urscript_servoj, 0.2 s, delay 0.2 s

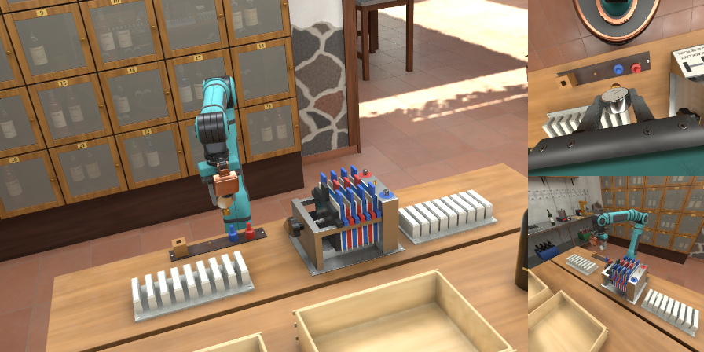R joints 1 -23 109 -1 94 -12, 415 -6 1065, 0 -1 -100, -20 98 -1, 46. Base. Camera 1771 101 1829, -89 1 -46, 7 99 -12
servoj([0.0121, -0.4024, 1.9021, -0.0090, 1.6389, -0.2178])
rq_move(148)
set_base([0.000, 0.000, 0.0000])

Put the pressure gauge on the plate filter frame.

servoj([-0.2540, -0.3446, 1.7466, -0.0008, 1.7385, 0.0493])
rq_move(171)
